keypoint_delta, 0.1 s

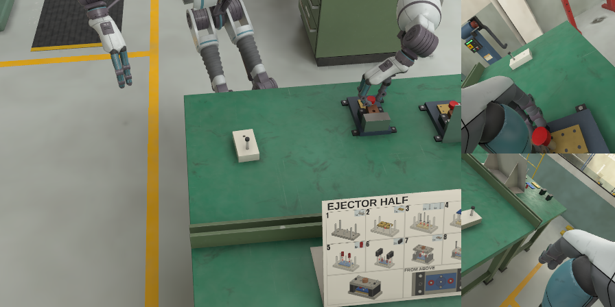R -378 1062 1405, 0 100 0, 39 0 -92, 119, tips 21 -14 152, 30 130 154, 6 130 155. L 461 1241 1445, -1 100 0, 95 0 32, 24, tips 21 -36 154, 34 -83 155, 9 -78 155. Base. Camera 1326, -2 72 69, 100 2 0

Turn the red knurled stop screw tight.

R500500500 L500500500484501494518501506t501493499i499503499m500503499 B500500500
